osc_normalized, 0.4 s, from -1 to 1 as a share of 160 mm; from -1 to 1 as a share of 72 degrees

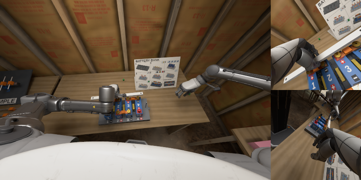R 503 -303 193, 0 0 -100, -20 98 0, 28, tips 15 28 134, 26 72 136, 7 73 135, -11 44 71. L 471 178 171, 1 0 -100, -98 -20 -1, 18, tips 16 -35 134, 26 -69 135, 7 -69 135, -11 -46 60. Base. Head 5 55. Camera 127 6 761, 57 5 -82, 9 -100 0

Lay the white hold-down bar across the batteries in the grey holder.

[-0.001, -0.006, -0.001, 0.000, 0.000, 0.000, 0.46, 0.000, 0.000, 0.000, 0.000, 0.000, 0.000, 0.000, 0.000, 0.000, 0.000, 0.000, 0.000, -0.273, -0.259, -0.010, -0.002, 0.003, -0.008, 0.94, 0.000, 0.000, 0.000, 0.000, 0.000, 0.000, 0.000, 0.000, 0.000, 0.000, 0.000, 0.000, 0.000, 0.000, 0.000, 0.000, 0.000]
